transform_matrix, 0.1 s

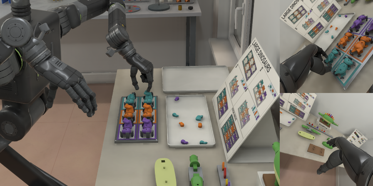R 356 -398 312, 0 0 -100, 100 0 0, 96, tips 15 -12 123, 21 106 124, 4 106 125, -13 107 122, -28 104 102. L 380 208 67, 1 -2 -100, -99 17 -2, 19, tips 15 -23 125, 16 -71 126, 6 -43 74, -9 -40 66, -22 -39 60. Base. Camera 779 -1266 827, -24 86 -46, 97 25 -4
right matrix: 0.000 1.000 -0.002 0.356 1.000 0.000 0.003 -0.398 0.003 -0.002 -1.000 0.312; gripper: 0.096; thumb: 0.015 -0.012 0.123; index: 0.021 0.106 0.124; middle: 0.004 0.106 0.125; ring: -0.013 0.107 0.122; little: -0.028 0.104 0.102
left matrix: -0.170 -0.985 0.013 0.380 -0.985 0.169 -0.022 0.208 0.019 -0.017 -1.000 0.067; gripper: 0.019; thumb: 0.015 -0.023 0.125; index: 0.016 -0.071 0.126; middle: 0.006 -0.043 0.074; ring: -0.009 -0.040 0.066; little: -0.022 -0.039 0.060
base: 0.000 0.000 0.000

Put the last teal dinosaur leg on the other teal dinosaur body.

left matrix: -0.169 -0.986 0.005 0.380 -0.985 0.169 -0.020 0.207 0.019 -0.008 -1.000 0.074; gripper: 0.024; thumb: 0.015 -0.018 0.125; index: 0.015 -0.075 0.126; middle: 0.006 -0.044 0.074; ring: -0.010 -0.040 0.066; little: -0.021 -0.039 0.060
